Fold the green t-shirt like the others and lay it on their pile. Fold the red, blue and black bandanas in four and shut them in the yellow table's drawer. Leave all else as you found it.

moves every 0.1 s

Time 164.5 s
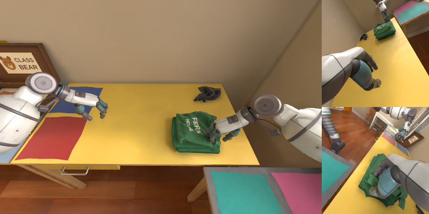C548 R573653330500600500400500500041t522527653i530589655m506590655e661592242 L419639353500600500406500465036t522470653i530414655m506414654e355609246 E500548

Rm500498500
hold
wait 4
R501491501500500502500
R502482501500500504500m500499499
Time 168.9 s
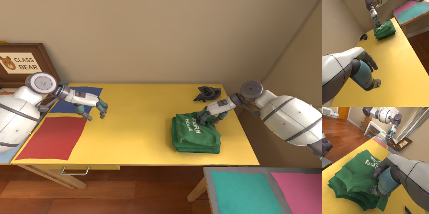C548 R565653354486599500401486500032t521532653i530584655m506585655e648604260 L419639353500600500406500465036t522470653i530414655m506414654e354609246 E500548

hold
Rt500499500
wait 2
Rt500504500i500496500m500496500
Ri500494500m500495500
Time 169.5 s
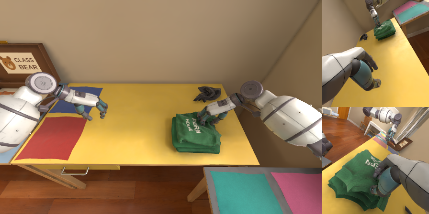C548 R565653354486599500401486500029t521533653i530582655m506583655e648604259 L419639353500600500406500465036t522470653i530414655m506414654e354609246 E500548

Rt500504500m500495500
Rt500504500i500494500m500495500
Rt500504500i500494500m500495500
Rt500504500i500494500m500494500
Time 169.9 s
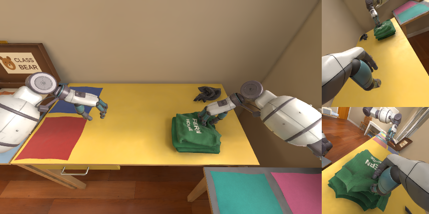C548 R565653354486599500401486500017t521538653i530575655m506577655e648604259 L419639353500600500406500465036t522470653i530414655m506414654e354609246 E500548

Rt500504500i500494500m500494500
Rt500504500i500493499m500494499
Rt500504500i500493499m500494499
Rt500505500i500493500m500494500
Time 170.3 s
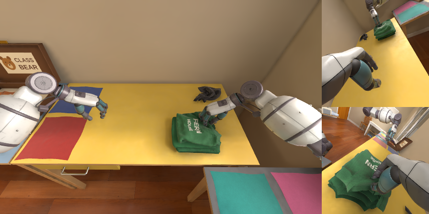C548 R565653354486599500401486500008t521541654i530569655m506570655e648604259 L419639353500600500406500465036t522470653i530414655m506414654e354609246 E500548

Rt500505500i500494500m500495500
Rt500507500i500492499m500494500
Rt500503499m500493499
R500501500m500493499
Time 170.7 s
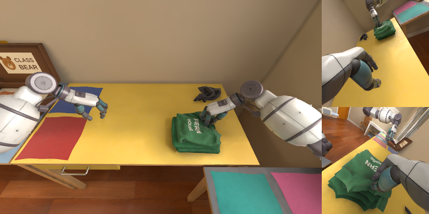C548 R565653354486599500401486499003t520542654i530565656m506565656e648604260 L419639353500600500406500465036t522470653i530414655m506414654e355609246 E500548

Rt502517495i499488496m500494497
Rt504530490i498481492m501492495
Rt505540484i498475488m501489493
hold
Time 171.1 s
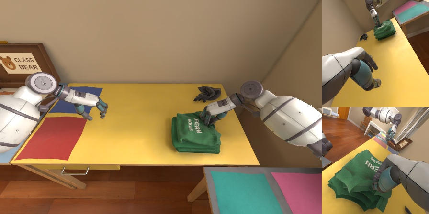C548 R565653354486599500401486500001t519544654i528564655m505565655e648604260 L419639353500600500406500465036t522470653i530414655m506414654e354609246 E500548

hold
Ri499474488
R499501500
hold
hold
R499501500
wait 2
R499501500
hold
R498501500
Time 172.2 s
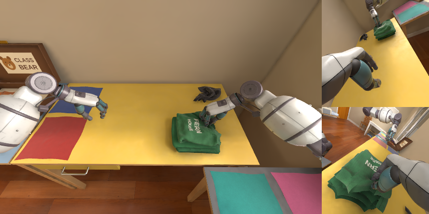C548 R564653354486599500401486500000t520544654i531564655m505565655e648604260 L419639353500600500406500465036t522470653i530414655m506414654e354609246 E500548

hold
hold
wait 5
R497493500500500499500
R496485500500500498500
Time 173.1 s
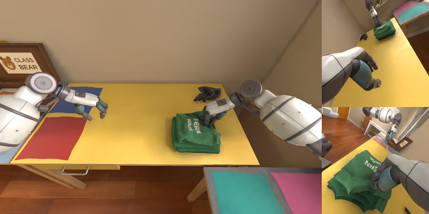C548 R563651354487599500401487500000t520544654i531564655m505565655e647604260 L419639353500600500406500465036t522470653i530414655m506414654e354609246 E500548

R494480500500500497500
R493481499
R492481499500500498500
R492482498500500497500
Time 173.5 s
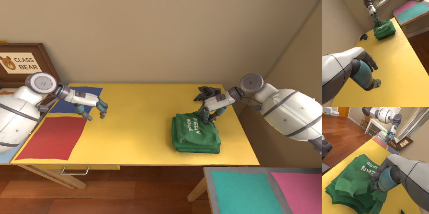C548 R561643354490600500400490500000t520544654i531564655m505565655e648602262 L419639353500600500406500465036t522470653i530414655m506414654e354609246 E500548

R491482498500500497500
R489483498500500497500
R488484498500500497500
R487485498500500497500
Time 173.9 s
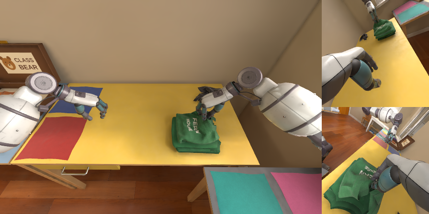C548 R557637353495600500400495500000t520544654i531564655m505565655e647600266 L419639353500600500406500465036t522470653i530414655m506414654e354609246 E500548

R490488498
R493492498
hold
hold
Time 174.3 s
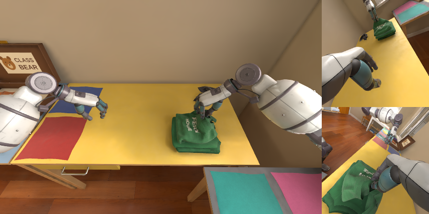C548 R554634352496600500400496500000t520544654i531564655m505565655e646599268 L419639353500600500406500465036t522470653i530414655m506414654e354609246 E500548

hold
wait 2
R500500500500500499500
hold
hold
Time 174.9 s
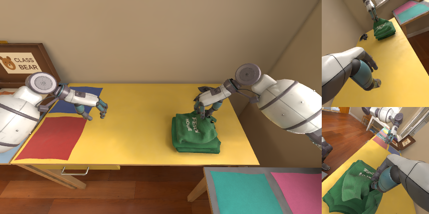C548 R554634352497600500400497500000t520544654i531564655m505565655e646599268 L419639353500600500406500465036t522470653i530414655m506414654e354609246 E500548

hold
hold
R489491499500500498500
R478483498500500497500
R470479497500500496500
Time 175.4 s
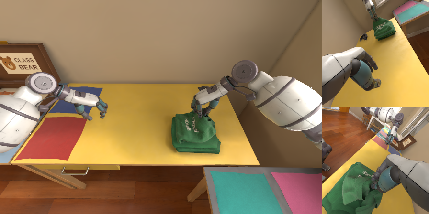C548 R549630352499600500400499500000t520544654i531564655m505565655e644599271 L419639353500600500406500465036t522470653i530414655m506414654e354609246 E500548

R469482496500500495500e487497523
R467487496500500495500e484498525
R466491496500500495500
R466495497500500496500t505538484
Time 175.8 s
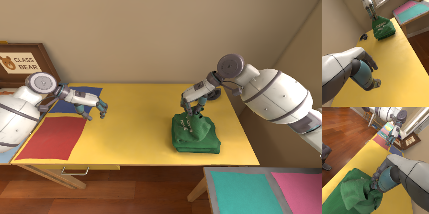C548 R536625350507600500400507500000t520544654i531564655m505565655e638598280 L419639353500600500406500465036t522470653i530414655m506414654e354609246 E500548

R465495497500500496500
R465498496500500496500
R465498496500500496500m502488494
R466500497500500496500
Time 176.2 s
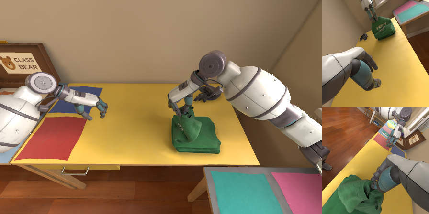C548 R523624349513599500401513500000t520544654i531564655m505565655e629600289 L419639353500600500406500465036t522470653i530414655m506414654e354609246 E500548

R465501498500500496500
R466507498500500496500
R467511498500500496500
R469515498500500497500
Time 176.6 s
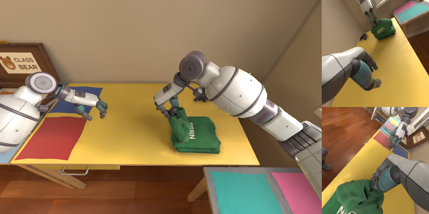C548 R509627348519598500402519500000t520544654i531564655m505565655e618602297 L419639353500600500406500465036t522470653i530414655m506414654e354609246 E500548

R471517498500500497500
R472520498501500497500
R473521499501500496500
R473522498500500497500
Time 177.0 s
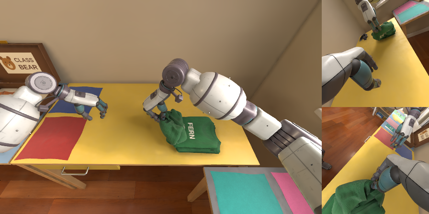C548 R498635347524597500403524500000t520544654i531564655m505565655e607606302 L419639353500600500406500465036t522470653i530414655m506414654e354609246 E500548

R473522499500500497500
R474524499500500497500
R476524499501500497500
R478526499501500497500
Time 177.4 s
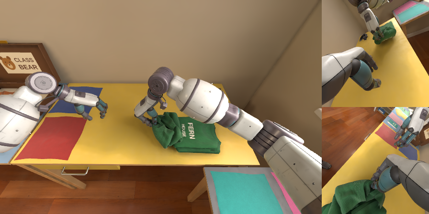C548 R488645347528596500404528500000t520544654i531564655m505565655e598609304 L419639353500600500406500465036t522470653i530414655m506414654e354609246 E500548

R478526499
R479527499500500498500
R480528499500500497500
R481529500501499497500
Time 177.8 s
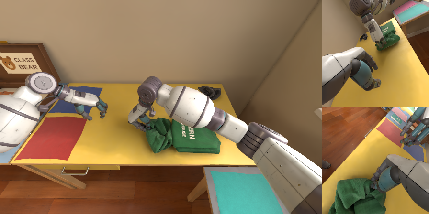C548 R480656346532595499405532500000t520544654i531564655m505565655e589613305 L419639353500600500406500465036t522470653i530414655m506414654e354609246 E500548

R482528500501499498500e482505502
R486522500500500498500
R492514500
R496507500
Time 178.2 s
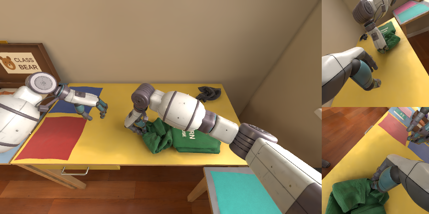C548 R475664346534594499406534500000t520544654i531563655m505565655e583615306 L419639353500600500406500465036t522470653i530414655m506414654e355609246 E500548

hold
hold
hold
R508483502501501504500
R515465504501503508500
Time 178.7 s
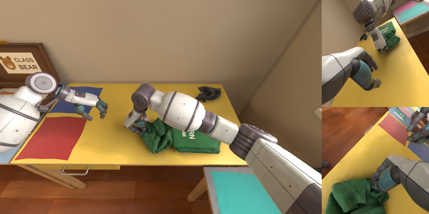C548 R476663346533595500405533500000t520544654i531563655m505565655e584615305 L419639353500600500406500465036t522470653i530414655m506414654e355609246 E500548

R519454506501504511500
R518455505500504511500
R515455506500503511500
R513454507500503511500
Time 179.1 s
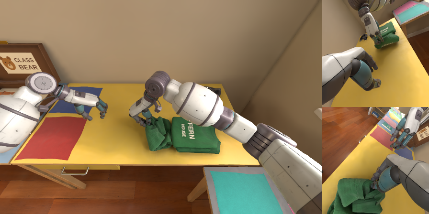C548 R482644349518598500402518505000t520544654i531564655m505565655e595613303 L419639353500600500406500465036t522470653i530414655m506414654e354609246 E500548

R510455508500503511500
R509455508500504511500
R506455508501503510500
R506455509501503510500
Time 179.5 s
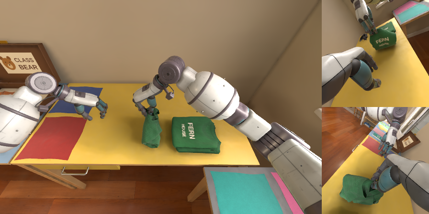C548 R485626352503600500401503510000t520544654i531564655m505565655e601610302 L419639353500600500406500465036t522470653i530414655m506414654e354609246 E500548

R505454510501502510500
R505455511501502510500
R505455511501502510500
R505456510501503510500
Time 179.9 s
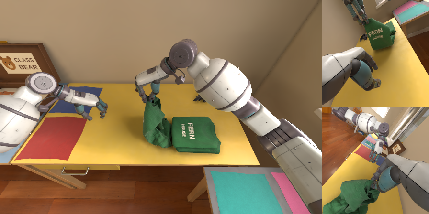C548 R486608356489599502401488513000t520544654i531564655m505565655e604606303 L419639353500600500406500465036t522470653i530414655m506414654e354609246 E500548

R504455510501503510500
R503455510501503510500
R502456510502502510500e503491505
R502456509502502511500
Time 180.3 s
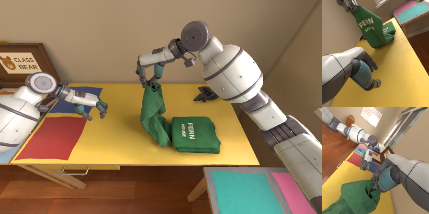C548 R487589361475597504405475516000t520545654i531564655m505565655e605603305 L419639353500600500406500465036t522470653i530414655m506414654e354609246 E500548

R501456509502503512500
R501455508502503512500
R500455508503503512500
R499455508503503512500
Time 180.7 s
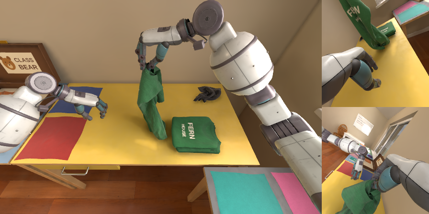C548 R487571364460591509411459519000t520545654i531564655m505565655e604601307 L419639353500600500406500465036t522470653i530414655m506414654e354609246 E500548

R497457508503503512500
R497459508503503512500
R498467506502503509500
R499477504501502507500
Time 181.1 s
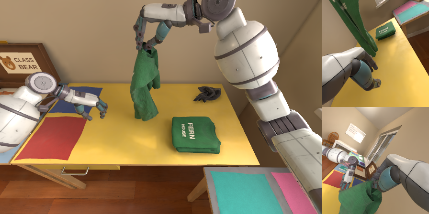C548 R485554367447584514419445521000t520547654i531563655m506562654e602600309 L419639353500600500406500465036t522470653i530414655m506414654e354609246 E500548

R499489502t506536484m501490494
hold
hold
R500500500
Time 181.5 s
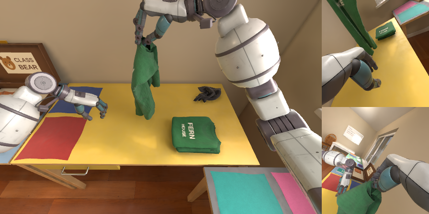C548 R485551368444582514421443521000t520547653i531564655m505562654e601600309 L419639353500600500406500465036t522470653i530414655m506414654e354609246 E500548

hold
hold
hold
hold
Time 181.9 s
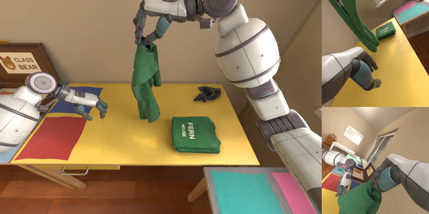C548 R485551368444582514421443521000t520547653i531564655m505562654e601600309 L419639353500600500406500465036t522470653i530414655m506414654e354609246 E500548

hold
hold
hold
hold
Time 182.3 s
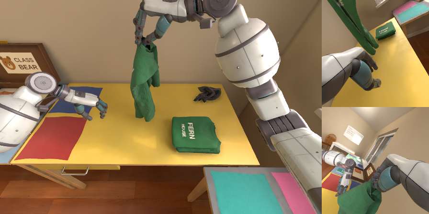C548 R485551368444582514421443521000t520547653i531564655m505562654e601600309 L419639353500600500406500465036t522470653i530414655m506414654e354609246 E500548

hold
hold
hold
hold
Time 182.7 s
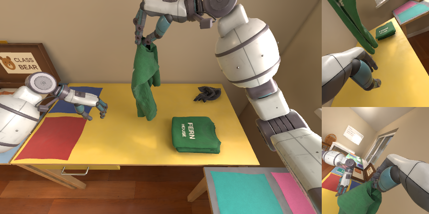C548 R485551368444582514421443521000t520547653i531564655m505562654e601600309 L419639353500600500406500465036t522470653i530414655m506414654e354609246 E500548

hold
hold
hold
hold
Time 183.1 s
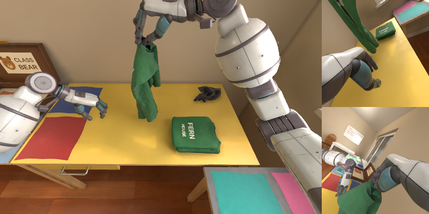C548 R485551368444582514421443521000t520547653i531564655m505562654e601600309 L419639353500600500406500465036t522470653i530414655m506414654e354609246 E500548

hold
hold
hold
hold
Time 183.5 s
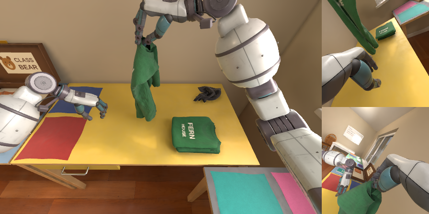C548 R485551368444582514421443521000t520547653i531564655m505562654e601600309 L419639353500600500406500465036t522470653i530414655m506414654e354609246 E500548

hold
hold
hold
hold
